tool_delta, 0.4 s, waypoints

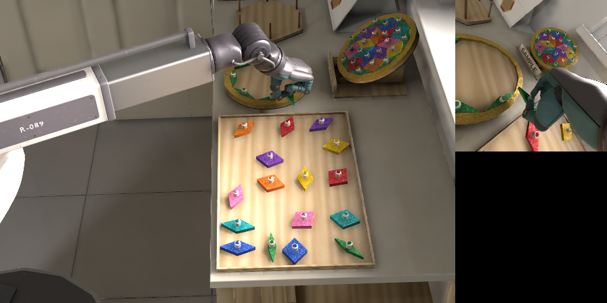R 96 1110 1365, 0 100 0, 86 0 51, 0, tips 18 36 104, 19 59 104, 7 33 78, -8 29 70, -17 31 62. Camera 1154, -3 68 73, 100 4 0

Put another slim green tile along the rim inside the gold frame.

R576565500499501499501t500501499i500497499m500500500r500500499l501500501
